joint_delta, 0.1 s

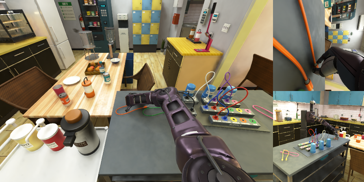R joints 74 43 -110 61 33 -65 57, 572 -448 14, -24 -63 -74, 94 -35 0, 3, tips 13 28 105, 13 52 106, 6 36 62, -8 34 55, -18 33 50. Torso joints 721. Base. Head -37 38. Camera 121 -55 594, 63 -47 -62, -60 -80 0

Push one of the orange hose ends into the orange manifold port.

R517514505527503482489497t501511496i502490496m500500498r500500498l500500499 E499500
